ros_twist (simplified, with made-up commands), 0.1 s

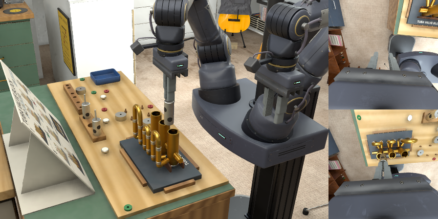R 429 157 1109, 0 0 -100, 0 -100 0, 4. L 266 377 1124, 0 0 -100, 0 -100 0, 30. Base. Camera 856 996 1583, -39 -79 -48, -90 44 1

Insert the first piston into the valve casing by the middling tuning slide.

right_twist: {linear: {x: -0.022, y: 0.037, z: -0.046}, angular: {x: 0.00, y: 0.00, z: 0.00}}
right_gripper: {position: 0.000}
left_twist: {linear: {x: 0.000, y: 0.000, z: 0.000}, angular: {x: 0.00, y: 0.00, z: 0.00}}
left_gripper: {position: 0.030}
cmd_vel: {linear: {x: 0.000, y: 0.000}, angular: {z: 0.00}}
